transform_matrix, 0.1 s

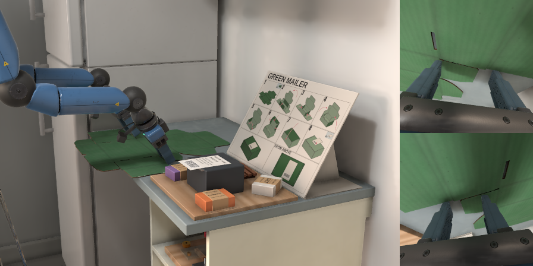R 608 -170 862, 49 14 -86, -2 99 15, 50. L 607 160 861, 49 -8 -87, 1 100 -9, 80. Base. Camera 59 -1571 1350, 41 87 -27, 90 -43 0
right matrix: -0.871 -0.017 0.491 0.608 0.058 0.989 0.137 -0.170 -0.488 0.148 -0.860 0.862; gripper: 0.050
left matrix: -0.873 0.008 0.488 0.607 -0.038 0.996 -0.083 0.160 -0.487 -0.091 -0.869 0.861; gripper: 0.080
base: 0.000 0.000 0.000

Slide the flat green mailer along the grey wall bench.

right matrix: -0.884 -0.001 0.468 0.600 0.071 0.988 0.136 -0.170 -0.462 0.153 -0.873 0.860
left matrix: -0.886 0.005 0.464 0.601 -0.046 0.994 -0.098 0.160 -0.462 -0.108 -0.880 0.860
